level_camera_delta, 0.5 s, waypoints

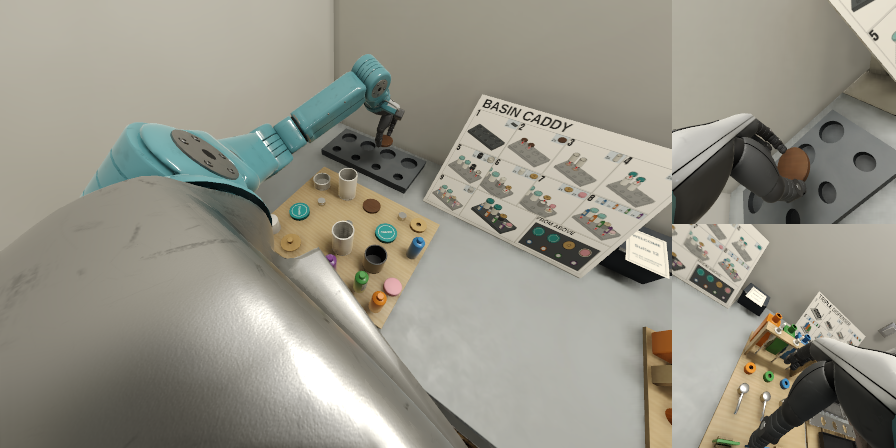R 536 337 -155, 1 100 0, 83 -1 56, 96, tips 15 -12 123, 21 106 124, 4 106 125. L 148 416 609, 0 100 0, -59 0 -80, 30, tips 15 -17 125, 15 -79 126, 6 -45 64. Base. Camera 538, 0 82 57, 100 0 0

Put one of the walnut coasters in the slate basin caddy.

R500499500 L470560590499500501486t500494499i501507499m500501501
